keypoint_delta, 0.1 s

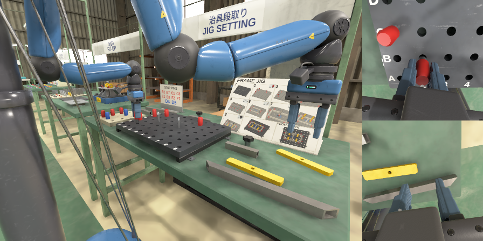R 306 144 400, 0 100 0, 72 0 -69, 42. L -226 218 832, 0 100 0, 56 0 -83, 23. Base. Camera 306, 0 29 96, 100 0 0

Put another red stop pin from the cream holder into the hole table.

R500500500497500503503500497 L500506500487501519513501481 B500500500
